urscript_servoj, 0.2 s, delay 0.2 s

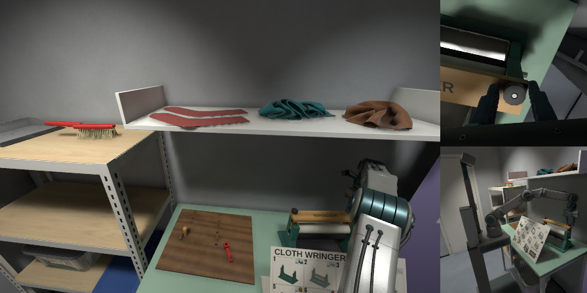R joints 33 54 -3 49 2 76 121, 626 -379 236, 0 -1 -100, 41 -91 1, 38. Torso joints 613. Base. Camera 16 161 808, 90 10 -42, 11 -99 0
servoj([0.5692, 0.9486, -0.0481, 0.8590, 0.0333, 1.3276, 2.1107])
rq_move(168)
set_torso([0.613])
set_base([0.000, 0.000, 0.0000])

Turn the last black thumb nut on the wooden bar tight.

servoj([0.5943, 0.9491, 0.0041, 0.8601, -0.0080, 1.3273, 1.9579])
set_base([0.000, 0.000, 0.0004])
